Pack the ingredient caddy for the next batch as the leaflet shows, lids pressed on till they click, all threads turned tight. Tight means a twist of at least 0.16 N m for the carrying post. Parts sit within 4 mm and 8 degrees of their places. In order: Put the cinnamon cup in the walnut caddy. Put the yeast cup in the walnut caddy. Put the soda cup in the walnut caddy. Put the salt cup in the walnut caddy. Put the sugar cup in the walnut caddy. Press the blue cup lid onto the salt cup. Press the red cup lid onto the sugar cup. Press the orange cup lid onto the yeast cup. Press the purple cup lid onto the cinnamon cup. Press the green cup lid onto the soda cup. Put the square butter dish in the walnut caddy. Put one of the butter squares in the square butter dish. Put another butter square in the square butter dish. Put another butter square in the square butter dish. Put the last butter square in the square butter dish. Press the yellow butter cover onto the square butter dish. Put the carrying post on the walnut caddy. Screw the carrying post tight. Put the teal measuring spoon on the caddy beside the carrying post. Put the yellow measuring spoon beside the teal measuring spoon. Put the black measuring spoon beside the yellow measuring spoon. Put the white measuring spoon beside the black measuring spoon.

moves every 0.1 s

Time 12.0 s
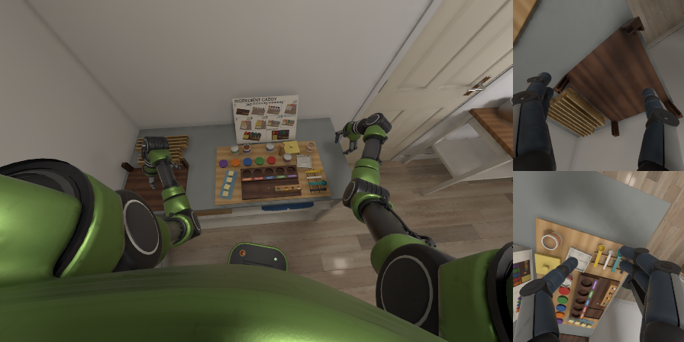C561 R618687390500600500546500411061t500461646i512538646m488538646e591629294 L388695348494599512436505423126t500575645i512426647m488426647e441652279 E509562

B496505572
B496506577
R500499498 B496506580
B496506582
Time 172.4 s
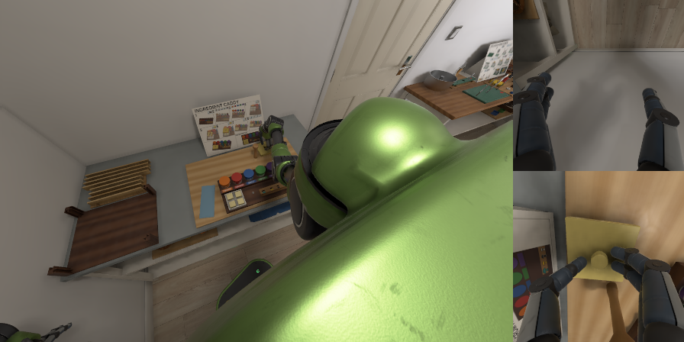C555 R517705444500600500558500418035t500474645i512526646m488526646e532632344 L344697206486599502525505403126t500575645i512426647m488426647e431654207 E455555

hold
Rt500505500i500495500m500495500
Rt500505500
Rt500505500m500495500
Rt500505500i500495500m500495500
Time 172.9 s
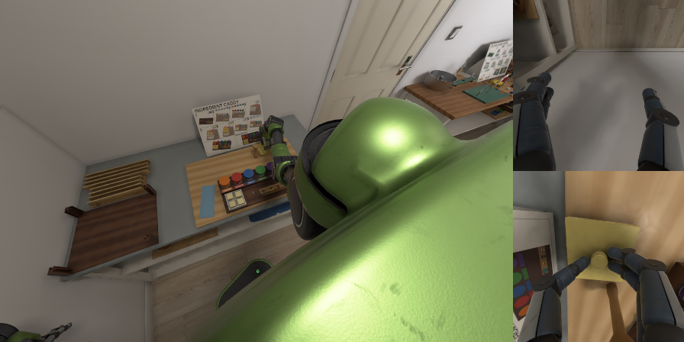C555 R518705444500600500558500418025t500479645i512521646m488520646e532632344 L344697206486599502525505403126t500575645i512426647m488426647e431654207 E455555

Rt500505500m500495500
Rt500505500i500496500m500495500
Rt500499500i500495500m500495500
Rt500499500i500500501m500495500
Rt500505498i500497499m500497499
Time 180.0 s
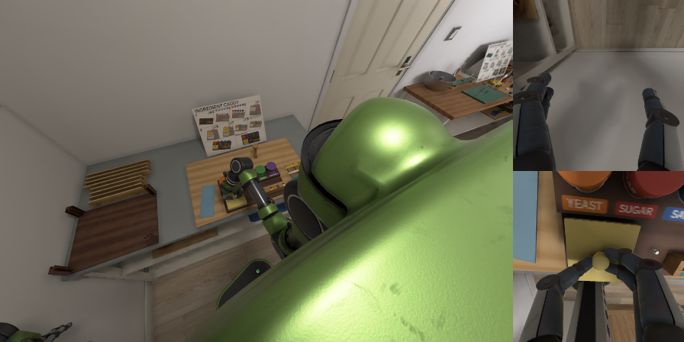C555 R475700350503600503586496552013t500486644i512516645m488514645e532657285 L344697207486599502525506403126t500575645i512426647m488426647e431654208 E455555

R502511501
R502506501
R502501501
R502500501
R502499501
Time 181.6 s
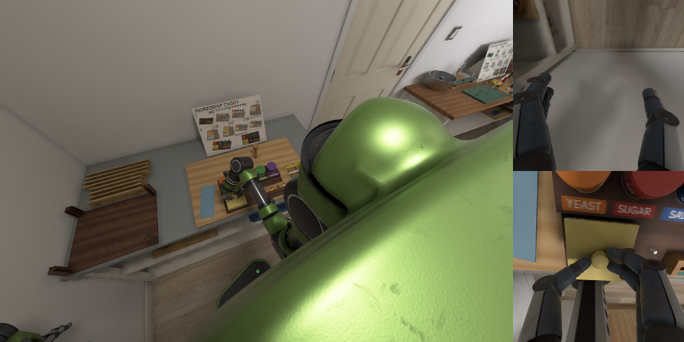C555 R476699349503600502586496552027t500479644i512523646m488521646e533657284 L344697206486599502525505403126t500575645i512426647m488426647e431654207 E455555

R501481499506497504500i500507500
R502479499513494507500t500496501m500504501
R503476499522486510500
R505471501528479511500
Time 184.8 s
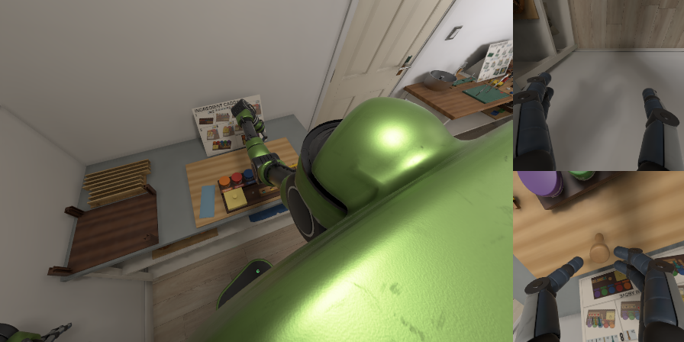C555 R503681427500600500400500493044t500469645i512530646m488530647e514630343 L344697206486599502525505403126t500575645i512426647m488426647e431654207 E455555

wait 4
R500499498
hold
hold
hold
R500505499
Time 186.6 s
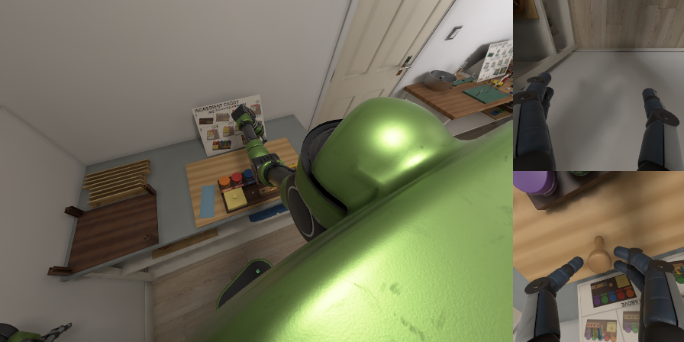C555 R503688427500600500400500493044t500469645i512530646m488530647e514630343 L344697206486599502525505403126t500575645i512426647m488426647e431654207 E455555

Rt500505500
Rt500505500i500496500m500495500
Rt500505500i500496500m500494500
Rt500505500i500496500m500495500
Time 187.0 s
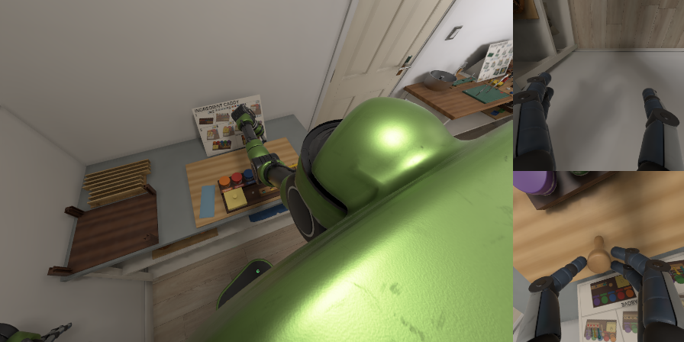C555 R503688427500600500400500493033t500475645i512525646m488524647e513630343 L344697206486599502525505403126t500575645i512426647m488426647e431654207 E455555

Rt500505500i500496500m500494500
Rt500500501i500496500m500498500
Rt500499500i500496501m500499500
Ri500496500
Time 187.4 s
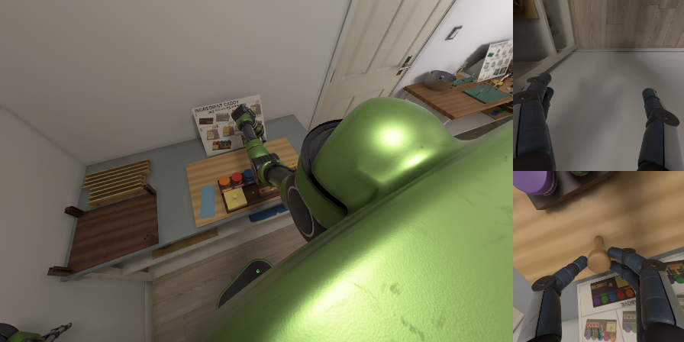C555 R503688427500600500400500493028t500476646i512521647m488521647e513630343 L344697206486599502525505403126t500575645i512426647m488426647e431654207 E455555

Ri500499500
Rt500512496i500494498m500491497
Rt500521492i500487495m500484494
R501498499t500520492i500486495m500484494
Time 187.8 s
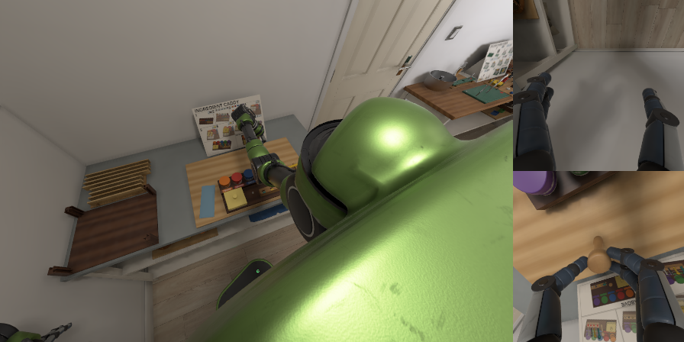C555 R503688427500600500400500493024t500479645i512520646m488520647e513630343 L344697206486599502525505403126t500575645i512426647m488426647e431654207 E455555

R501492499500498500500m500484494
R501482498500495500500i500485494m500483494
R500465495500485500500t500519493
R500451490500475500500i500484494m500482494
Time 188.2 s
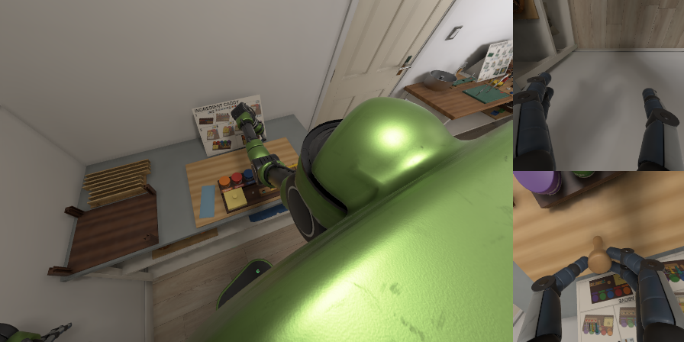C555 R503683426500600500401500487024t500479644i512519646m488520647e514631342 L344697206486599502525505403126t500575645i512426647m488426647e431654207 E455555

R499444477500466500500m500482493
R499448462500462500500t500522491i500482493m500480492
R498462446500460500500t500524489i500480492m500478491
R498478436500459499500
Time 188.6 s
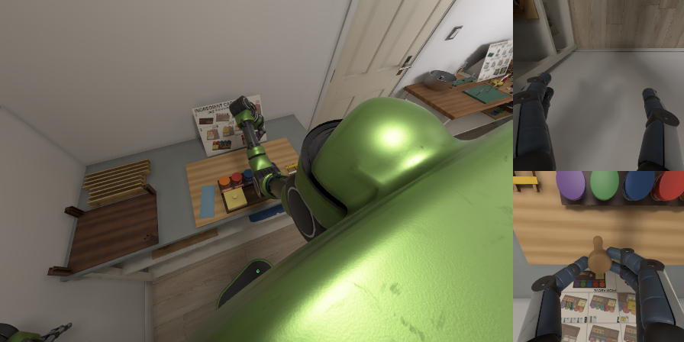C555 R502667417499600501413500450023t500479644i512519646m488520647e516640331 L344697206486599502525505403126t500575645i512426647m488426647e431654207 E455555

R498492429500459499500t500524490
R497500427499459499500
R497504426499459500500
R497505427499459500500
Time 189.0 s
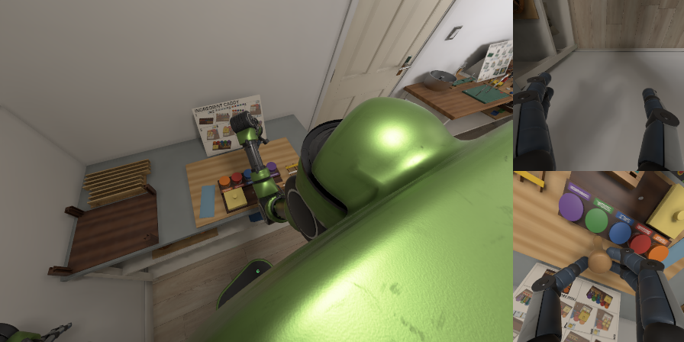C555 R501665394500600500444501417023t500480644i512519646m488520647e522652310 L344697206486599502525505403126t500575645i512426647m488426647e431654207 E455555

R497506427500460500500
R497508428500460500500
R497516433499461501500
R498524441499463501500
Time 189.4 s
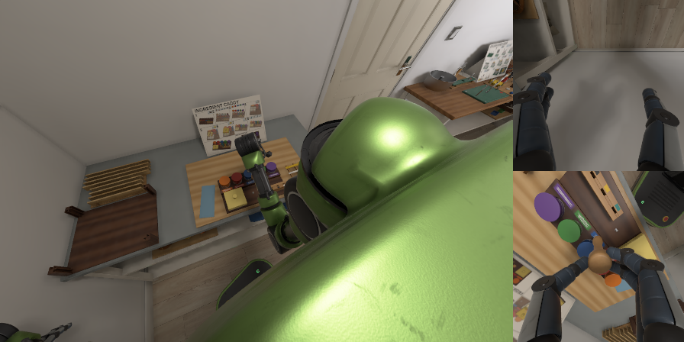C555 R500668372501600501486501401023t500480644i512519646m488520647e531657288 L344697206486599502525505403126t500575645i512426647m488426647e431654207 E455555

R499528459499471501500
R500526476500480501500
R500519490500489501500
R501512496
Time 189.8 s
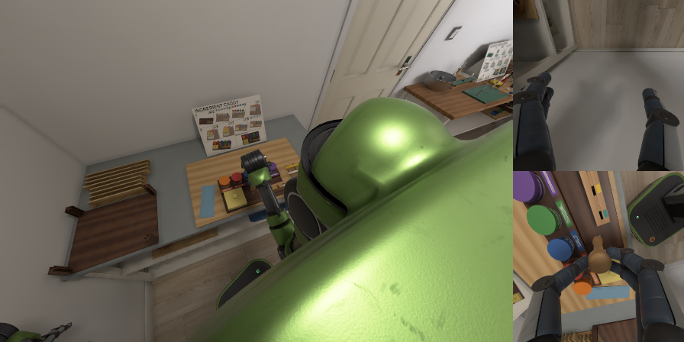C555 R499677361500600500513500401023t500480644i512519646m488520647e538657275 L344697207486599502525505403126t500575645i512426647m488426647e431654207 E455555

R501506499
hold
hold
hold
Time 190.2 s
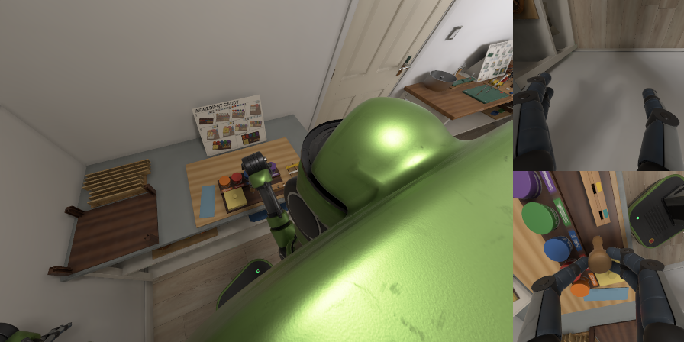C555 R499678361500600500515500401023t500480644i512519646m488520647e538657273 L344697207486599502525505403126t500575645i512426647m488426647e431654207 E455555

hold
hold
R501500500
R502500500
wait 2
R501500500
hold
Rt500523491i500479491
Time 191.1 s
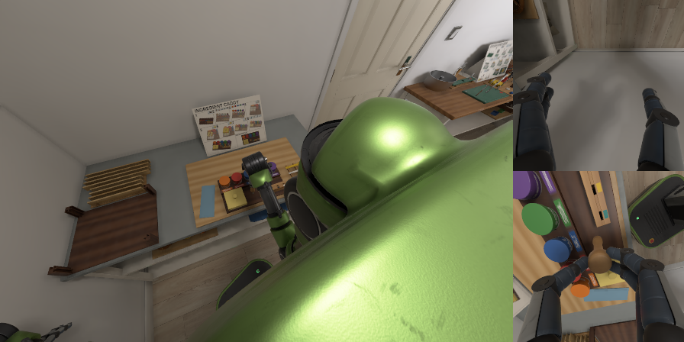C555 R499678361500600500514500401023t500480644i512519646m488520647e538657273 L344697206486599502525505403126t500575645i512426647m488426647e431654207 E455555

hold
L501498500
Re500496500 L501495500e499496500
R501500499e501493498 L501492500e499493500
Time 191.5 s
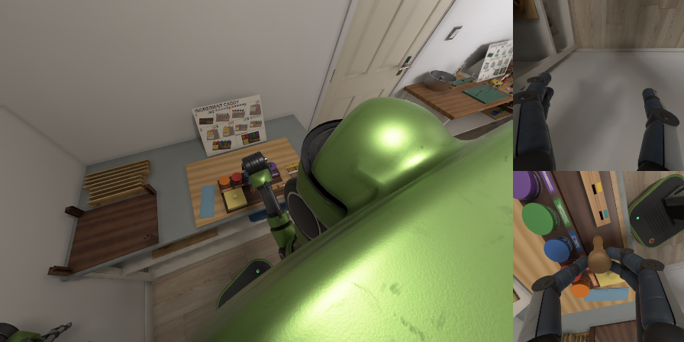C555 R499678361500600500514500401023t500479644i512519646m488520646e538657273 L344697207486599502525505403126t500575645i512426647m488426647e431654207 E455555

Re502488497 L501489499e499489500
Re502485495 L501486499e500486500
Re503482495 L501483499e500483500
R501500500e503479494 L501480500e500480500
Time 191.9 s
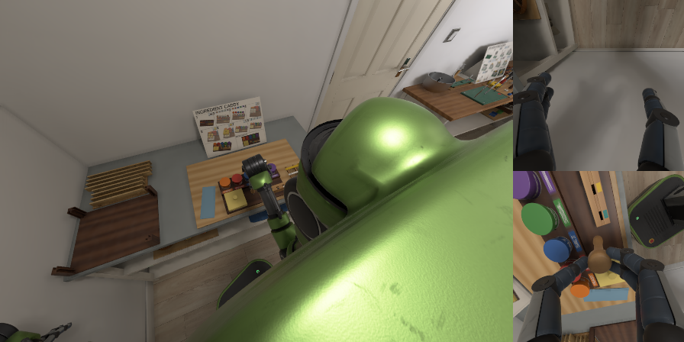C555 R499683361500600500514500401023t500479644i512519646m488520646e539657272 L344697206486599502525505403126t500575645i512426647m488426647e431654207 E455555

Re503477494 L501477500e499477500
Re503474494 L501475500e499475500
Re503473494 L501473500e499473500
Re503472494 L501472499e499473500
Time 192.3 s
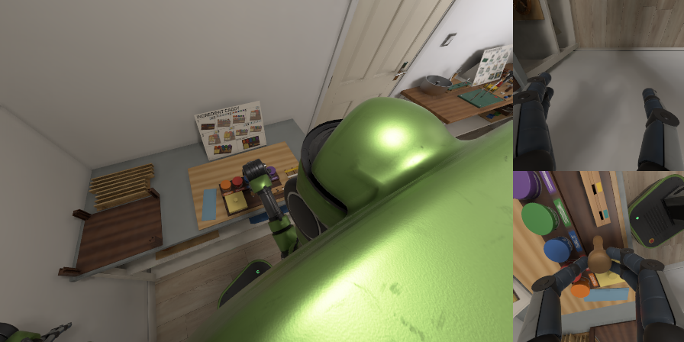C555 R499690361500600500514500401023t500479644i512519646m488520646e540657270 L344697207486599502525505403126t500575645i512426647m488426647e431654207 E455555

Re503472495 L501471499e499473500
Re502472496 L501470499e499473500
Re502472496 L501470500e499472500
Re502472497 L501470500e499472500
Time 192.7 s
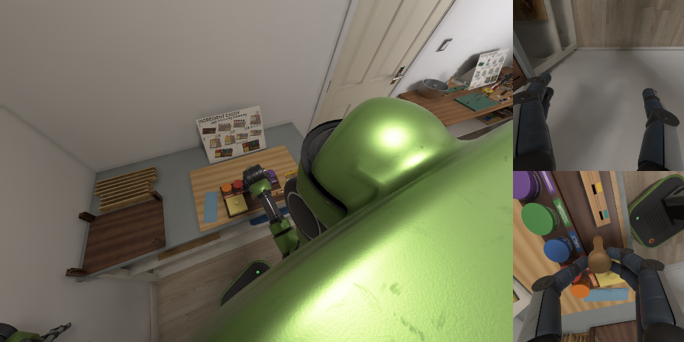C555 R499699361500600500514500401023t500479644i512519646m488520646e541656268 L344696206486599502525505403126t500575645i512426647m488426647e431654207 E455555

Re502472497 L501471500e499472500
Re501472498 L501471500e499472500
Re501472499 L501473499e499472500
Re500472500 L501475499e500472500
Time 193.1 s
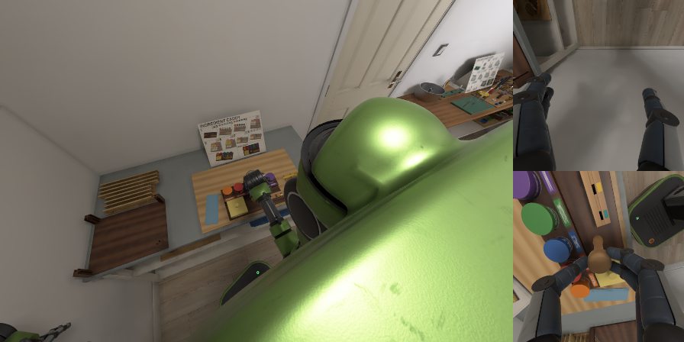C555 R499708361500600500514500401023t500479644i512519646m488520646e542656267 L344696207486599502525505403126t500575645i512426647m488426647e431654207 E455555

Re500474500 L501478499e500474500
R501499499e500478501 L501480500e500478500
Re500483501 L501483500e500482500
Re500487501 L501486500e499486500
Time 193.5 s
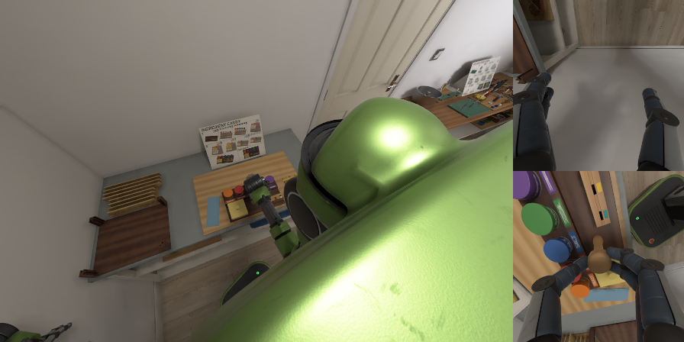C555 R499716361500600500514500401023t500479644i512519646m488520646e542656267 L344697207486599502525505403126t500575645i512426647m488426647e431654207 E455555

L501489500e499490500
R501498500 L501492499e499493500
hold
hold
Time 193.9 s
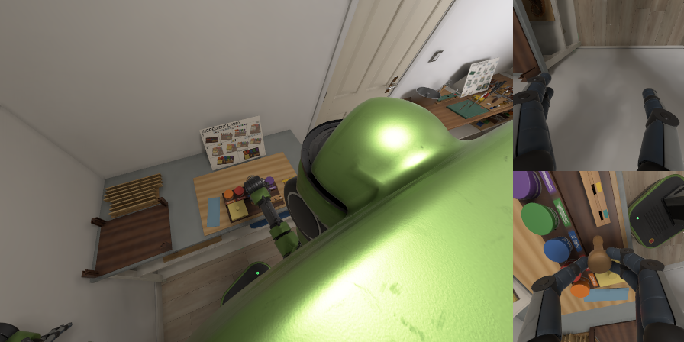C555 R499718361500600500514500401023t500479644i512519646m488520646e542656267 L344697206486599502525505403126t500575645i512426647m488426647e431654207 E455555

hold
R501501499499500500500 L501499500
R501502499498499500500
R501504499
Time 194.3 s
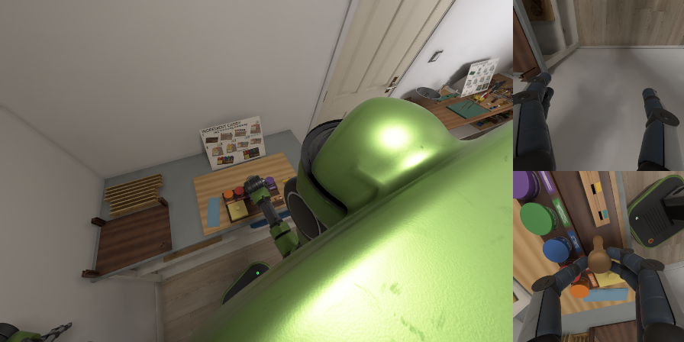C555 R499719361500600499515499401023t500479644i512519646m488520646e542656267 L344697207486599502525505403126t500575645i512426647m488426647e431654207 E455555

R501505500498500500500
R501506500
R501506500
R501508499
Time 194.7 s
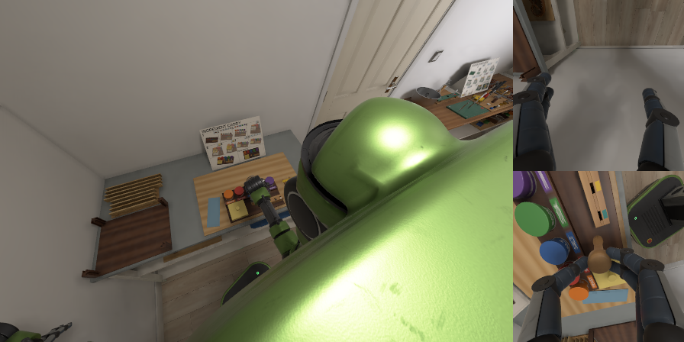C555 R499721361500600498515498401023t500479644i512519646m488520646e541656268 L344697207486599502525505403126t500575645i512426647m488426647e431654207 E455555

R501510499
R501508499
hold
hold
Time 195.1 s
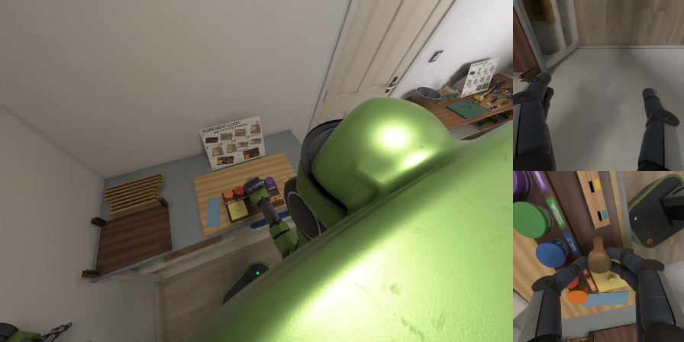C555 R499723361500600498515498401023t500479645i512519646m488520646e541657268 L344697207486599502525505403126t500575645i512426647m488426647e431654207 E455555

hold
R501499500500506500500t500520493i500481492m500479492
R501499500500514500500t500517495i500483493m500482493
R501499500500528500500t500515496i500485494m500484494
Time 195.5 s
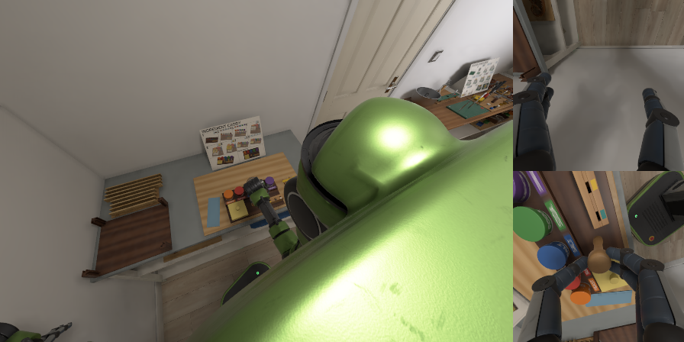C555 R499723361500600498506498400024t500479645i512519646m488520647e541657269 L344697207486599502525505403126t500575645i512426647m488426647e431654207 E455555

R501500500500541500500t500513496i500486494m500485494
R502500500500552500500t500512496i500488495m500486495
R502500500500560500500m500487495
R502500500500563499500t500511497i500489496m500488496
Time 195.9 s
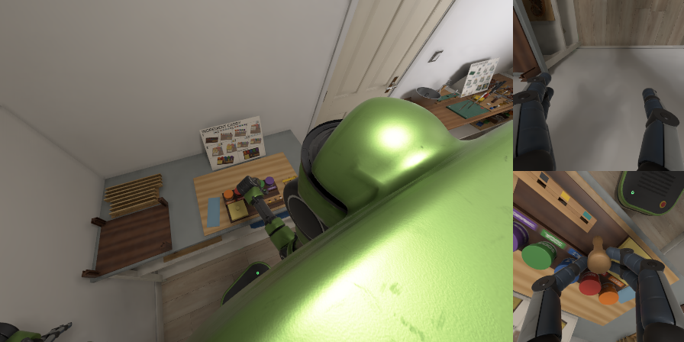C555 R500723361498600498452497412024t500478645i512519646m488520646e539657273 L344697207486599502525505403126t500575645i512426647m488426647e431654207 E455555

R501500500500565499500
R501500500500565499500
R501500500500565500500t500510497i500490496m500488496
R502500500499562500500
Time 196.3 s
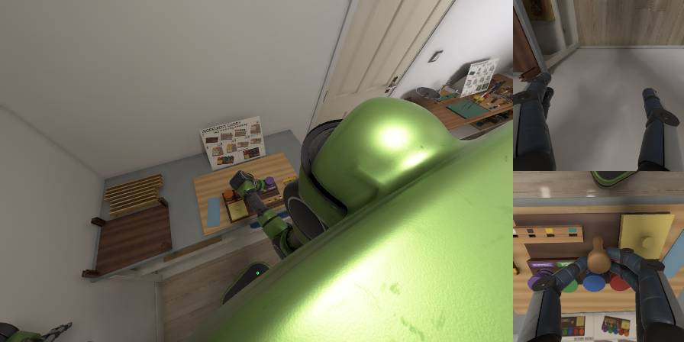C555 R500723361497600501406498466024t500478645i512519646m488520647e534658282 L344697207486599502525505403126t500575645i512426647m488426647e431654207 E455555

R502500499499558500500m500489496
R502499499499546500500
R501499500499533500500
R502499500499519500500
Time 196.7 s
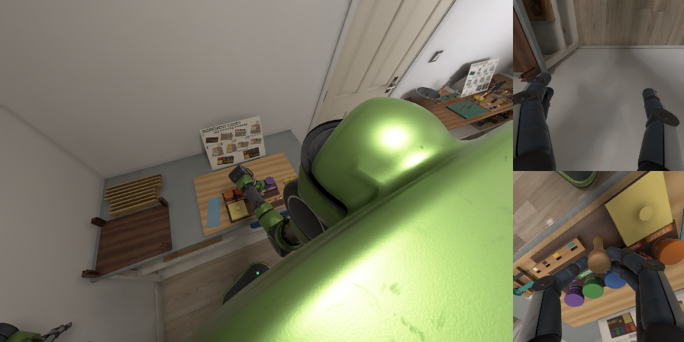C555 R500723360498600502401498514024t500478645i512519646m488520647e530657289 L344697206486599502525505403126t500575645i512426647m488426647e432654207 E455555

hold
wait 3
R501499500t500507498i500492497m500491497
Rt500502499i500497499m500497499
Rt500499500i500501500m500501500
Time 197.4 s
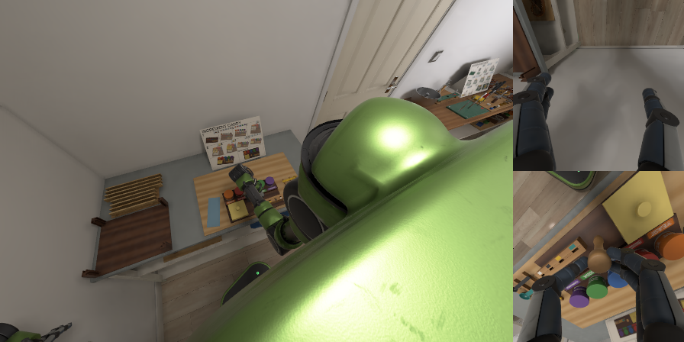C555 R500723360498600501402498520026t500478645i512520646m488521647e529657290 L344697206486599502525505403126t500575645i512426647m488426647e432654207 E455555

Rt500498500i500502500m500502500
R502499500500494502500t500497500i500503500m500503500
R502499500500485504500t500496500i500504500m500504500
R502500500499471508500t500496500i500505500m500505500
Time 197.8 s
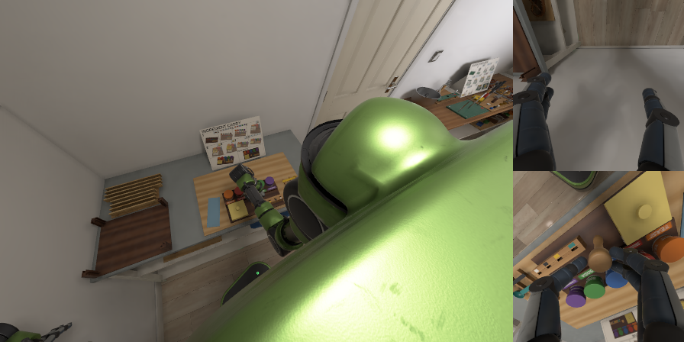C555 R500723360496600501401496511034t500474645i512524646m488525647e530657289 L344697206486599502525505403126t500575645i512426647m488426647e431654207 E455555

R502500501499457511500t500497500
R503500501497445514500
R503500502496439514500
R502500503493435514500
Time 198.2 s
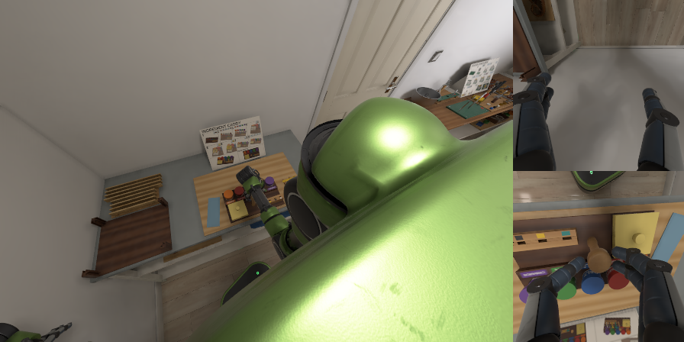C555 R500723361483598490413480455039t500472645i512527646m488528647e534657283 L344697206486599502525505403126t500575645i512426647m488426647e431654207 E455555

R501500503492434512500
R500499504491434509500
R499500504493434506500
R499500503495435503500
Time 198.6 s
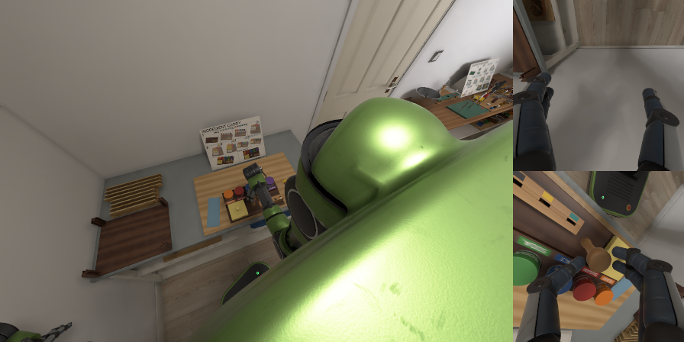C555 R499723361489594468467467411039t500472645i512527646m488528647e533657283 L344697206486599502525505403126t500575645i512426647m488426647e431654207 E455555

R499500501498439502500
R499499500500451501500
R499499500501464501500
R500499500501479500500
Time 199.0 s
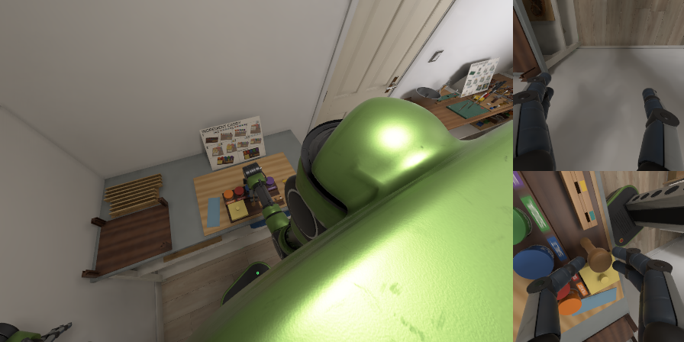C555 R499723361506594466517466408039t500472645i512527646m488528647e533657285 L344697206486599502525505403126t500575645i512426647m488426647e431654207 E455555

hold
R501500500500497500500
hold
hold
R501499499
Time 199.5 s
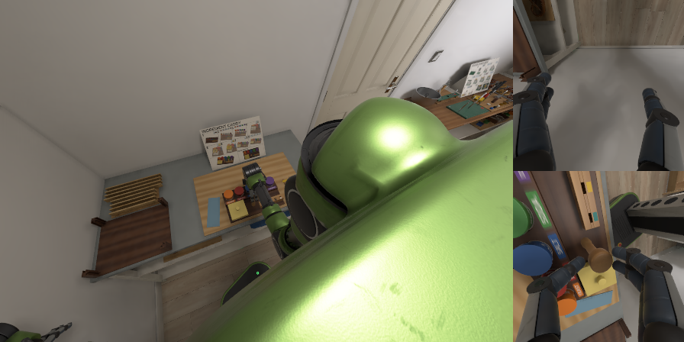C555 R499723362508594467522466409039t500472645i512527646m488528647e533657285 L344697206486599502525505403126t500575645i512426647m488426647e431654207 E455555

Rt500504501i500496501m500494500
R501500499
Rt500505500i500496500
Rt500506500i500494500m500494500
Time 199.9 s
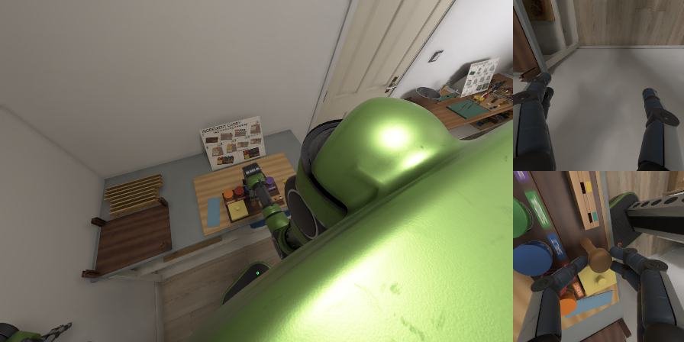C555 R499723362508594467522466409031t500476646i512524647m488523647e533657285 L344697206486599502525505403126t500575645i512426647m488426647e431654207 E455555

Rt500501500i500494500m500499500
Rt500502500i500499500m500498500
Rt500506497i500497498m500495498
Rt500511496i500494497m500492497
R501500499500504500500
R502500500500512500500
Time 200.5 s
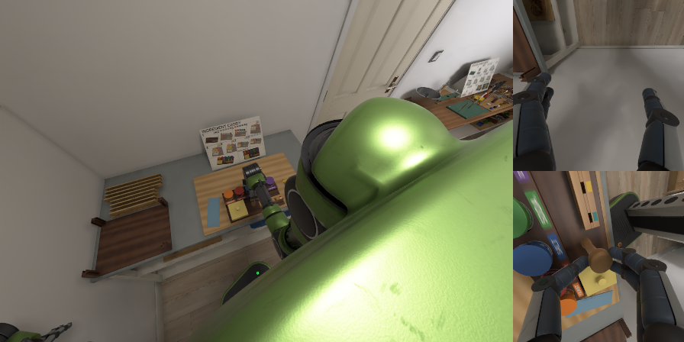C555 R499724361508594467521466408027t500478645i512522646m488522647e533657285 L344697206486599502525505403126t500575645i512426647m488426647e431654207 E455555

R503499499500526500500m500492498
R504499499500542500500i500493498
R505499498500557500500
R505500498500566500500t500510497
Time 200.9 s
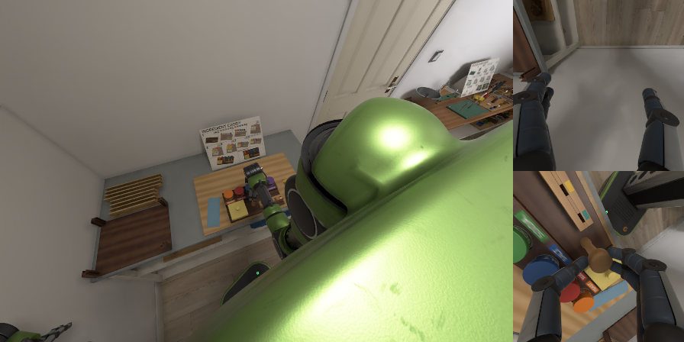C555 R500724361494594466485466407027t500478645i512521646m488521647e533657284 L344697206486599502525505403126t500575645i512426647m488426647e431654207 E455555

R505500497500571500500t500512496i500492498m500491497
R504500497500573499500t500513496m500490497
R504499496500573499500
R503499496500573499500
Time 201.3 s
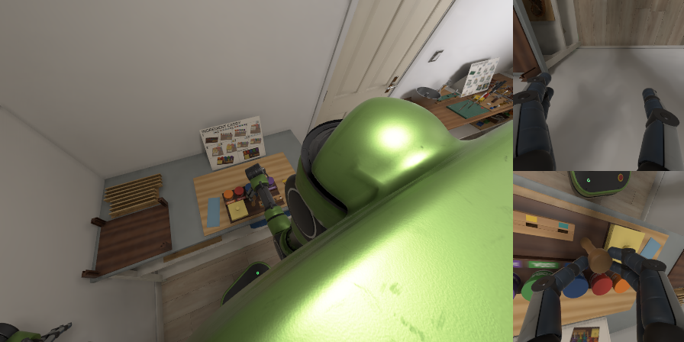C555 R500724361472594480423466446027t500478645i512521646m488521647e534657282 L344697206486599502525505403126t500575645i512426647m488426647e431654207 E455555

R502499495500573500500
R501500495500573500500
R500500495499573500500
R499499496499573500500
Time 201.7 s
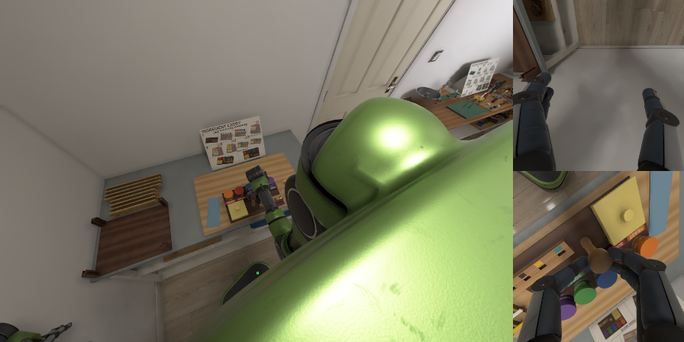C555 R500724360466594507408466518027t500478645i512521646m488521647e535658279 L344697206486599502525505403126t500575645i512426647m488426647e431654207 E455555

R499499496499574500500
R498499497500574500500
R497500497500573500500
R497500498500573500500
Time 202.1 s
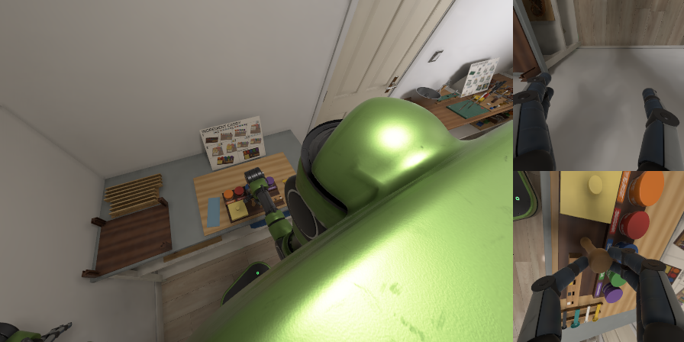C555 R500724360483594530450466580027t500478645i512521646m488521647e536657278 L344697207486599502525505403126t500575645i512426647m488426647e431654207 E455555

R497500499500573501500
R497499500500574501500
R497499501500574501500
R497499502500574501500
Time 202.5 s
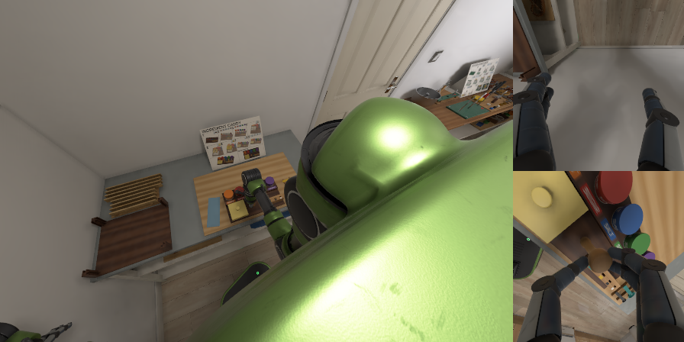C555 R499724360510594533524465591027t500478645i512521646m488521647e535658280 L344697207486599502525505403126t500575645i512426647m488426647e431654207 E455555

R497500503500574501500
R498500503501574501500
R499500504501574501500
R500500504501574501500
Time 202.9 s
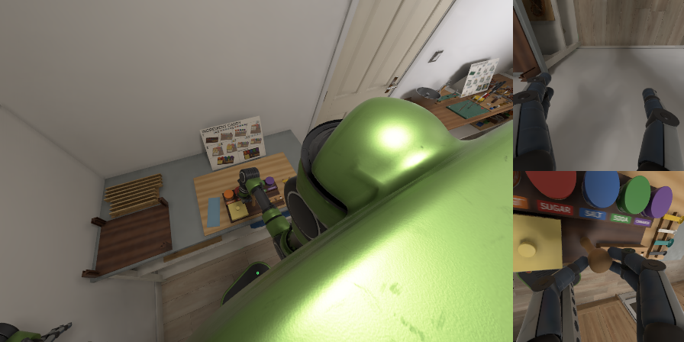C555 R499724360531594516582465545027t500478645i512521646m488521647e534657282 L344697206486599502525505403126t500575645i512426647m488426647e432654207 E455555

R501499505501574501500
R502499504502573501500
R502500504502572500500
R503500504502571500500
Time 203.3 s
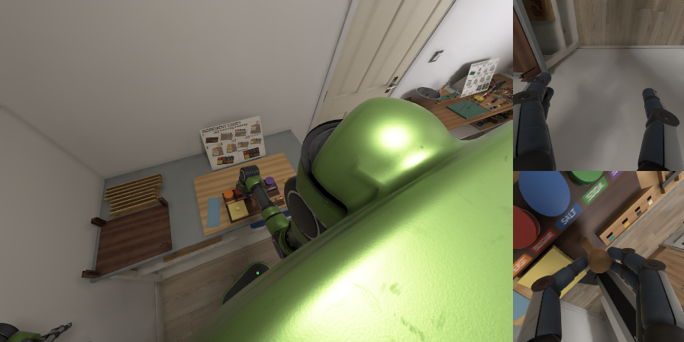C555 R499724360533594488589465471027t500477645i512521646m488521647e533657284 L344697206486599502525505403126t500575645i512426647m488426647e432654207 E455555

R503500503501562500500
R503500502501549500500
R503500502501532500500
R502499501
